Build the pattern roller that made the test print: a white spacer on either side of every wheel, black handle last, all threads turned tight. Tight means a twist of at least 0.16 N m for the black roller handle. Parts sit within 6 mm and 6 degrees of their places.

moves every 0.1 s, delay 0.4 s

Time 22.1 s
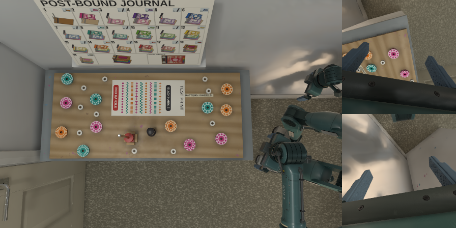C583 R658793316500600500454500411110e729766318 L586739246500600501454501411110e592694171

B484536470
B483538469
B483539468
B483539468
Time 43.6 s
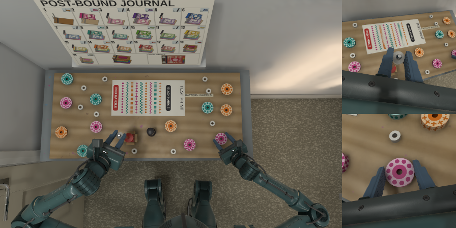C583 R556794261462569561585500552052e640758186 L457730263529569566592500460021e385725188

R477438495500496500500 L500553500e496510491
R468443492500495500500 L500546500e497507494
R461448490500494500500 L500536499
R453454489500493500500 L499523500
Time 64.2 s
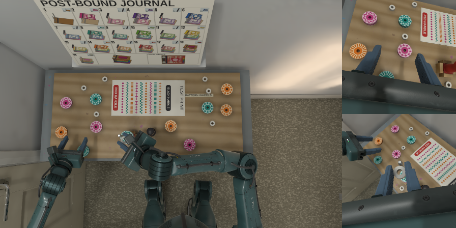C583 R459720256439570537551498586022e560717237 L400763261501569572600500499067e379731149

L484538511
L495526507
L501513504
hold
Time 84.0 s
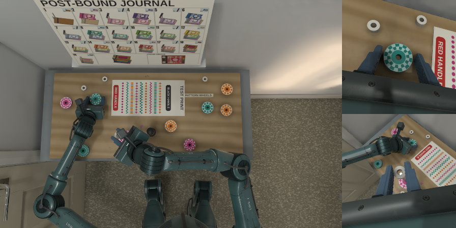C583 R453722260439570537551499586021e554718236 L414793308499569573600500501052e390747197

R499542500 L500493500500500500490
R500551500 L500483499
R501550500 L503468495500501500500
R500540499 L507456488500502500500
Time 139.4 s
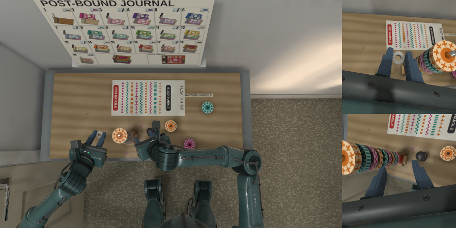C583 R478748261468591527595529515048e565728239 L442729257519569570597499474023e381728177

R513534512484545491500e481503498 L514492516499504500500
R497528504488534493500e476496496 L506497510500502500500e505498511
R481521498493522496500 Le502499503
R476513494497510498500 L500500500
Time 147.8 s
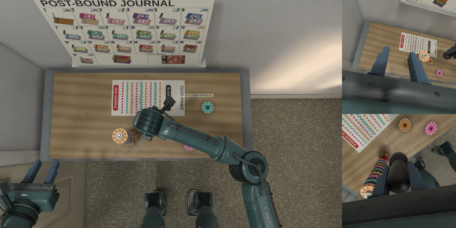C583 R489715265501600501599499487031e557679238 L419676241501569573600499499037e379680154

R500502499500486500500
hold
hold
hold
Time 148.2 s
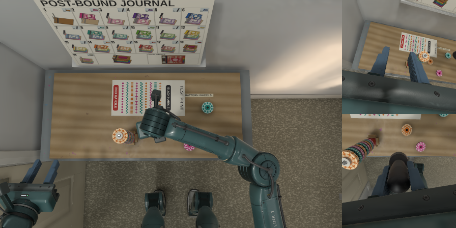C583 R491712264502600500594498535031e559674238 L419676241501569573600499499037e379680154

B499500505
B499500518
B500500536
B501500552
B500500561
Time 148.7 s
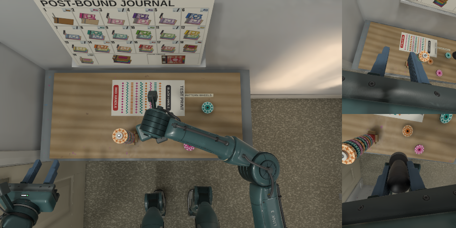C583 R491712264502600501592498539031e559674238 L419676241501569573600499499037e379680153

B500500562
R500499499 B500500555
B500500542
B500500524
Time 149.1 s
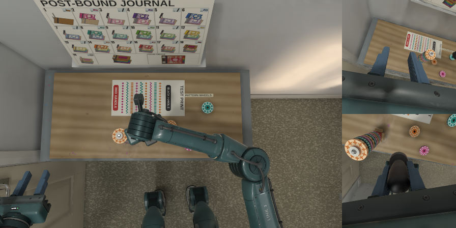C583 R475712259502600501586498551031e546674243 L407676227491569572599499513037e380680135

hold
hold
hold
hold
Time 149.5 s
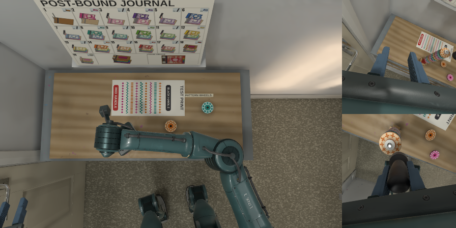C583 R461712253502600501579498561031e534674247 L398676213482569571597499525037e382680117

hold
R497502504
R494504509
R490506512
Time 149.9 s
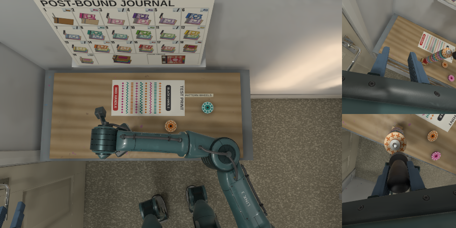C583 R461712253502600501579498562031e534674247 L398676213482569570597499526037e382680118

R489506513
R492506509
R496506504
R499505502
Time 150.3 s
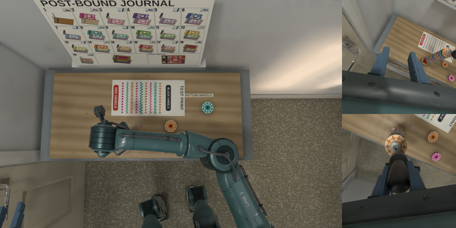C583 R458714256502600501579498562031e531675245 L398676213482569570597499526037e382680118

R500504501
R500504500
R500504500
hold
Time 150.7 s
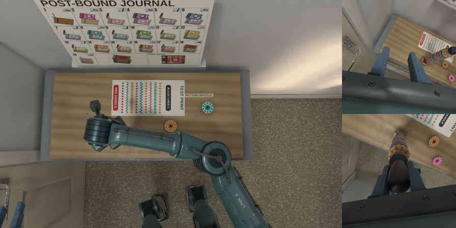C583 R456716259502600501579498562031e528675244 L398676213482569570597499526037e382680118

hold
hold
R500502500500511500500
R501502500500524500500
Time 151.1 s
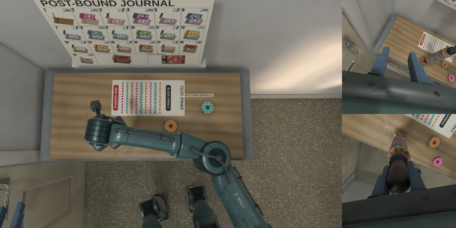C583 R456717259502600501579498562031e528676244 L398675213482569570597499526037e382680118

R501502500500540500500
R501503500500552499500e499499500
R500503500499559499500
R501503500499560499500
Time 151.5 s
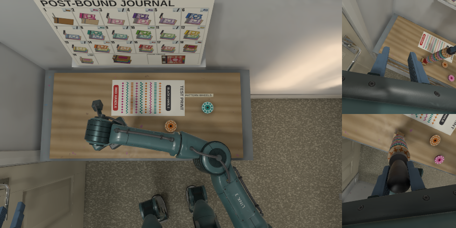C583 R456717258502600501591498542031e529676244 L398676213482569570597499526037e382680118

R501503500500561499500
R501503500500560499500
R501503500500561499500
R501503500500560499500e499500500
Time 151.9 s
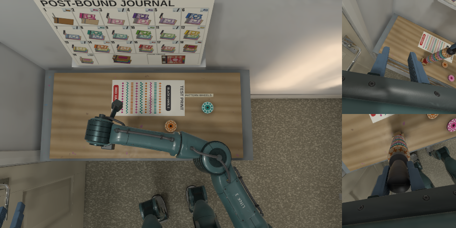C583 R456717258502600501592499462031e529676244 L398676213482569570597499526037e382680117

R500503499500560499500
R501503499500560500500
R501503499499561500500
R500503500499561500500
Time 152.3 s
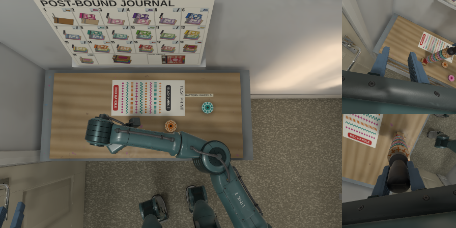C583 R456717258501600501540501409031e529677244 L398675213482569570597499526037e382680117

R500503500499560499500e497500499
R500504500499560499500
R500504500500560500500
R500504500500560500500
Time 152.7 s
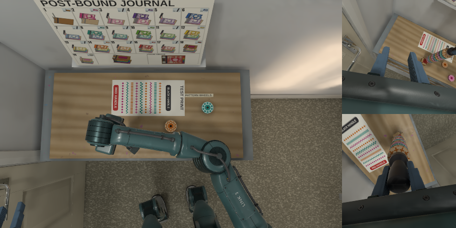C583 R456717258501600502447502415031e528679244 L398676213482569570597499526037e382680117

R500504500500560499500
R500504500500561499500e499502499
R500503500500561500500e502494501
R501503500500561500500
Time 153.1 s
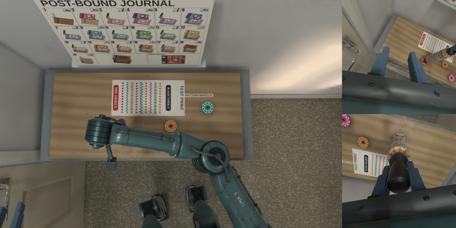C583 R456717258501600502403502475031e528679244 L398675212482569570597499526037e382680117

R500503500500560499500e500499499
R500503500500559499500
R500503500500552499500
R501503500500543499500
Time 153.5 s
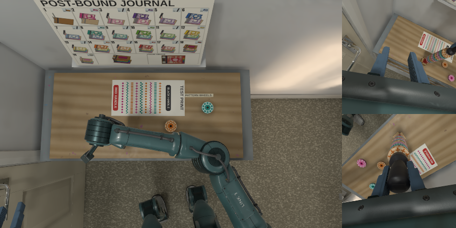C583 R456717259502600501418500558031e528678244 L398675213482569570597499526037e382680118

R501503500500526499500
R500503500500510499500
hold
hold
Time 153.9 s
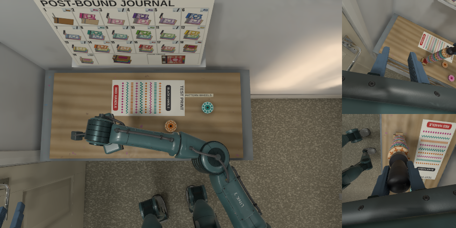C583 R456717259502600501479499598031e528679244 L398675213482569570597499526037e382681118

R501503499500497499511
R501504499500491499500e500497501
R501503500500472499500
R500500500500452500500
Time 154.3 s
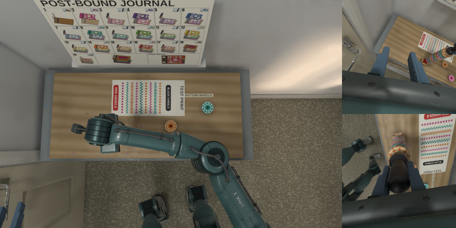C583 R456717259502600501487499599031e528679244 L398675213482569570597499526037e382681118

R500500500499442500500
R500499500499440500500
R500499500500439500500e503496500
R500500500500439500500 Le499502502
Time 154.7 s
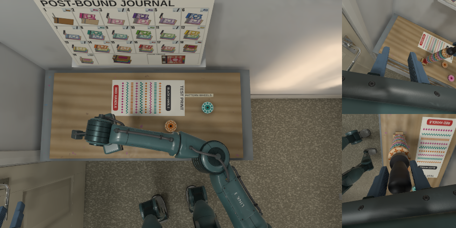C583 R456718258502600502442500581042e528678244 L398676213482569570597499526037e383680117

R500500500500440500500
R500499500499440500500
R501501500499439500500
R500500500500439500500
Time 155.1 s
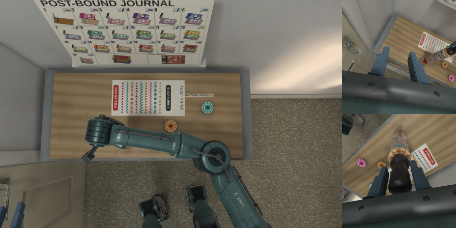C583 R456718259502600502402502518042e529677244 L398676213482569570597499526037e382681118

R500500500500440500500e502499500
R500499500500440500500
R500500500500440500500
R500500500500439500500e501496500
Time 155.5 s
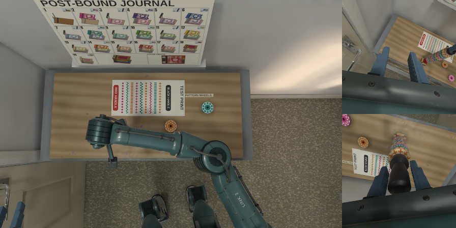C583 R456718258502600502431502427042e529677245 L398676213482569570597499526037e382680118

R500501500499439500500
R500500500500439500500
R500500499500439500500
R500499500500440500500e499498500
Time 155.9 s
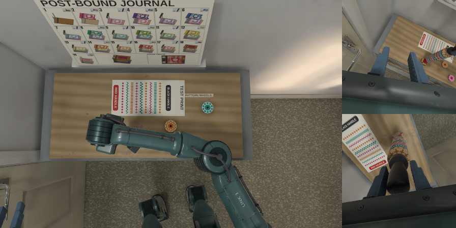C583 R456718258501600501512501401042e529677245 L398676213482569570597499526037e382681118

R500500500499440500500
R500500500500440500500
R500501500500439500500e499498500
R500500500500441500500 Le500501500
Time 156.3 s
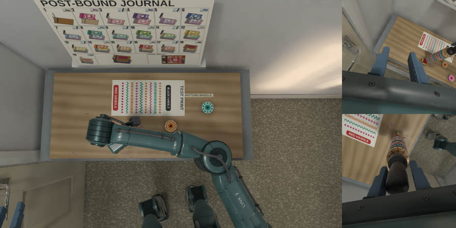C583 R456718258502600501578499437042e529676245 L398675213482569570597499526037e382681118

R500500500500447500500
R500500500499457500460
R500499500500476500460
R500500500500498500460
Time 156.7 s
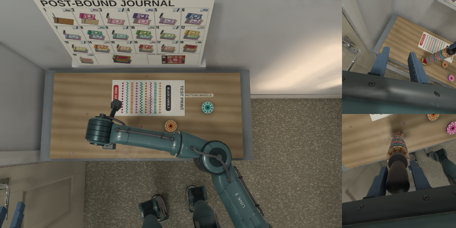C583 R456718258503600501596497528042e529676244 L398676213482569570597499526037e382680117

R500500500500526500500e501498500
R500501500500548500500
R500501500500559500500
R500501500500561500500
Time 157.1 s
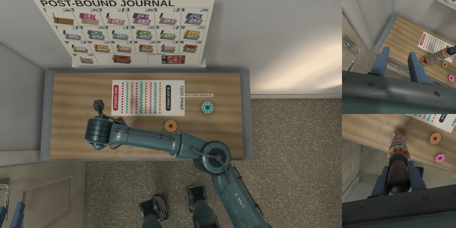C583 R456718258503600501585497553031e529676244 L398675213482569570597499526037e382680118

R500501500501561499500e500498500
R500501500501561499500
R501501501500561499500
R501501501500561500500
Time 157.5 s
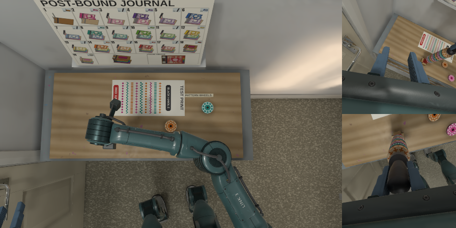C583 R456718258501600500595499468031e529677244 L398675213482569570597499526037e382681118

R501501500500561499500
R501501500500561499500e498499500
R500501499500561499500 Le500501501
R501501500500561499500
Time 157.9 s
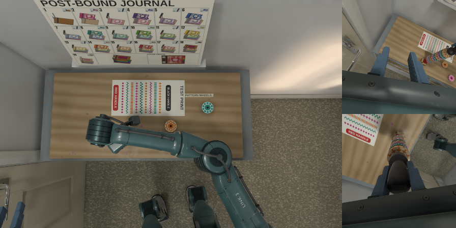C583 R456718259501600501536501407031e529677245 L398676213482569570597499526037e382680117

R500501500500560499500e498499499
R500501500500561499500
R501501500500561499500
R501501500501561499500
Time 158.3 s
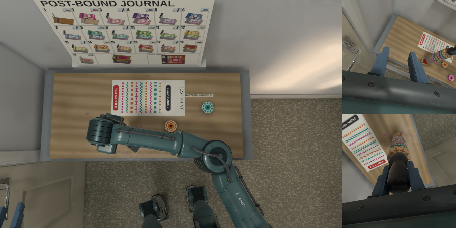C583 R456718258501600501450502413031e529677245 L398676213482569570597499526037e382680118

R501501500501561499500
R501501500501561499500e500501499
R501502500500560499500
R501502500500560499500
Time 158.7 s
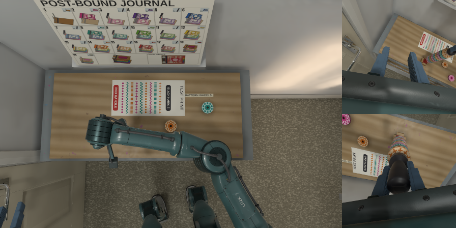C583 R456718258502600501404502472031e529677245 L398676213482569570597499526037e383680117

R501502500500561499500e498499500
R501502500500560498500
R501502500500554498500
R500502499500543499500
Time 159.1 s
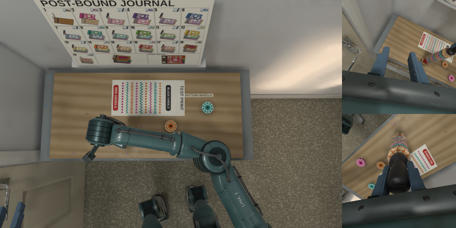C583 R456718259502600501417501556031e529678244 L398675213482569570597499526037e382681118

R500502499500525499500
hold
hold
hold
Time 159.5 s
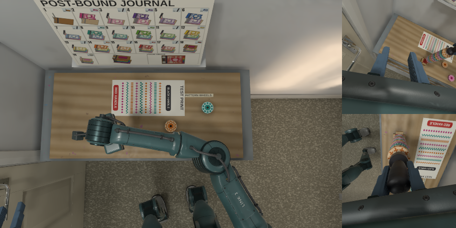C583 R456718259503600501480499598031e528678244 L398676213482569570597499526037e383680117

R500502500499497499511
R500502500499491499500
R500502499500471500500
R500500499500451500500
R500499500500441500500e502496500
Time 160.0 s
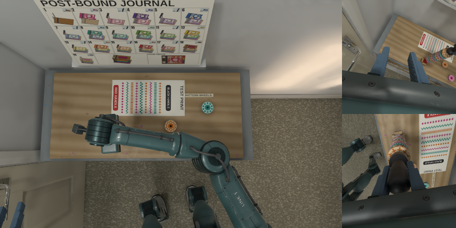C583 R456718259503600501488499599031e528679244 L398676213482569570597499526037e383680117

R500499500499440500500 Le499502502
R500500501499440500500
R500499501500439500500
R500501500500440500500
